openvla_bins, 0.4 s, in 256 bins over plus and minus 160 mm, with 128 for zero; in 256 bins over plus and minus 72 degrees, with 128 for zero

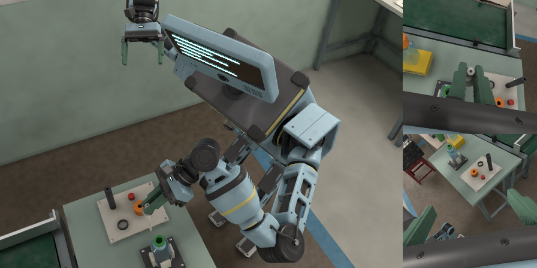R -194 -241 1215, -1 100 -9, -99 0 16, 110. L -137 186 948, -71 66 25, -42 -68 59, 12. Base. Camera 1109, 1 -67 -74

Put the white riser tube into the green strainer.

128 128 128 128 128 128 255 141 158 138 128 128 127 0 128 128 128
